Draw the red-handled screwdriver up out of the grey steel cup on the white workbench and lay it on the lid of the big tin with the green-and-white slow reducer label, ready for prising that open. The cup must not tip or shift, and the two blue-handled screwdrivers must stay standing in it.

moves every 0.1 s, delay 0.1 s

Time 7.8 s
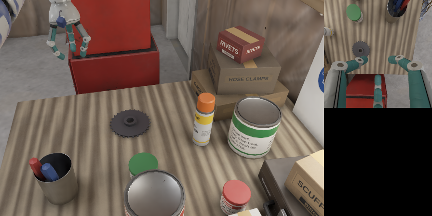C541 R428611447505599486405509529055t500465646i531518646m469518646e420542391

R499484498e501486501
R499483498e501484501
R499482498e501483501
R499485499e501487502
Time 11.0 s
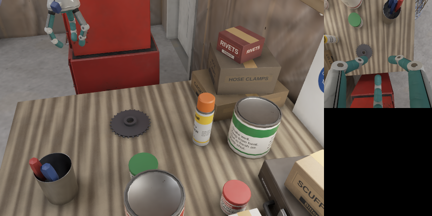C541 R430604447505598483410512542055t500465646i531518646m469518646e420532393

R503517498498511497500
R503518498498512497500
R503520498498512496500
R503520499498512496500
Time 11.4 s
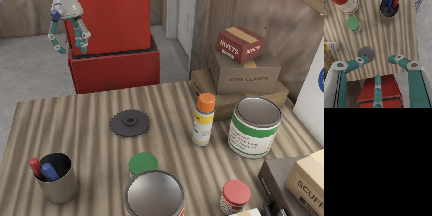C541 R431610446506598480417516553055t500465646i531518646m469518646e419534395

R503521499499512495500
R503522499498512494500
R503523499498512493500
R504523501498512492500
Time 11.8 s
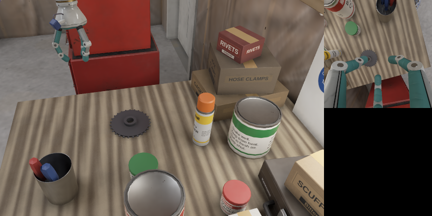C541 R432617447508597477425521563055t500465646i531518646m469518646e418535398

R504523502499511492500
R505523502499510491500
R506522503499509489500
R507521505500508488500
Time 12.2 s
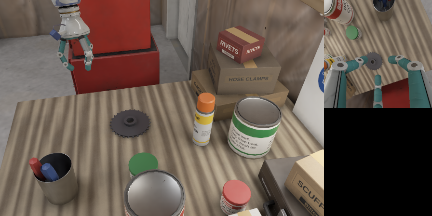C541 R434625447513596473436528571055t500465646i531518646m469518646e414537403

R507520506500507486500
R507518508500506485500
R507518508500505484500
R506516509500504484500
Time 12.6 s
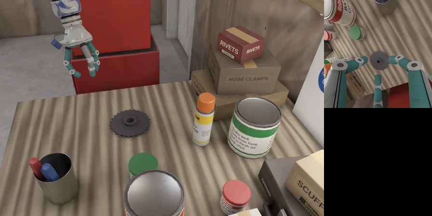C541 R437633449524593471447537576055t500465646i531518646m469518646e408538411

R507514509500503483500
R506513509501502482500
R505511509501502481500
R503511508501502480500
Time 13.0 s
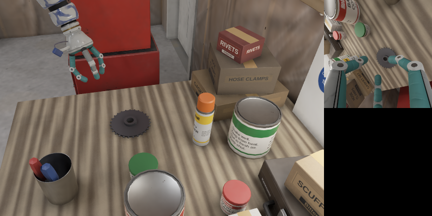C541 R440638453539587469459547578055t500465646i531518646m469518646e399543418

R501510507500501480500
R500508506501501479500
R498506506501500479500
R495504506501500478500
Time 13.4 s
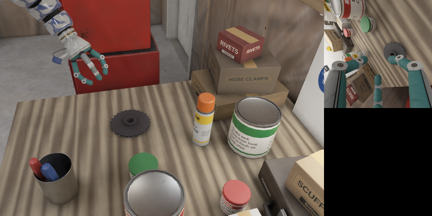C541 R442642456557576468471554579055t500465646i531518646m469518646e390552423

R492503506501499478500
R489500506502498477500
R486496506502497477500
R482494506502496478500
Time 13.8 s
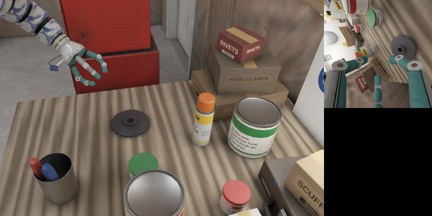C541 R441643458574560470485559580055t500465646i531518646m469518646e379562425

R477490507502495479500
R473484508502494481500
R470476506502494484500
R470470503501495490500
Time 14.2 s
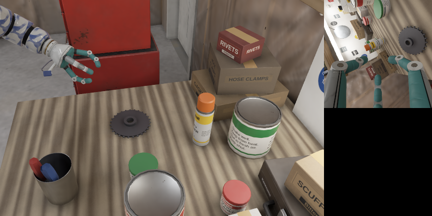C541 R435640461588541475495559580055t500465646i531518646m469518646e367570426

R476468498500497497500
R482468495499499503500
R486471492499499506500
R487472489499499508500e519504467
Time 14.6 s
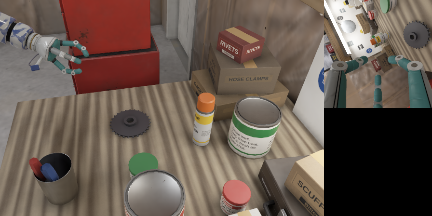C541 R426629462591536480495559580055t500465646i531518646m469518646e358561423

R490473486498499508500e490612440
R491476480498500510500e436670455
R492471471498502512500e425658459
R501462449498506513500e421642458
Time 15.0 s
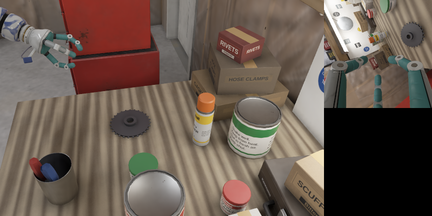C541 R418626469590541487484560579055t500465646i531518646m469518646e357568419

R519460416495511513500e426628454
R538463383492515513500e433615450
R551469357489518513500e439602447
R558478337486519514500e444590445
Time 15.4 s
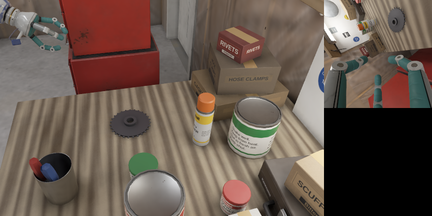C541 R406619485587550500469553579055t500465646i531518646m469518646e350576419

R560488324484520515500e450579446
R558497318482519516500
R552505319481517518500
R542511328482514519500
